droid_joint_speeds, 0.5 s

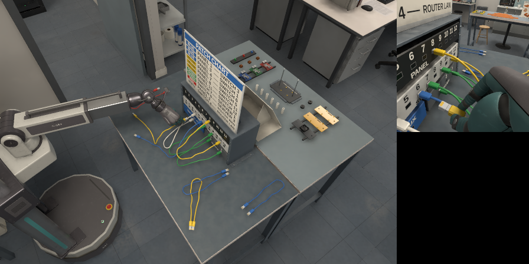R joints 31 91 172 -34 -55 95, 701 -472 176, 52 -14 -84, -23 -97 2, 0, tips 18 41 122, 15 64 122, 7 33 70, -8 28 64, -17 31 56. Torso joints 704. Base. Camera 26 -1199 1400, 44 40 -80, 67 -74 0

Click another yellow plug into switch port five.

[-0.04, -0.10, 0.103, -0.08, 0.04, 0.08, 1.00, 0.000, -0.003, 0.002, 0.001, 0.003, 0.002, 0.000, 0.000, 0.000, 0.000, 0.000, 0.000, 0.000, 0.000, 0.000, 0.000, 0.000, 0.000, 0.000]
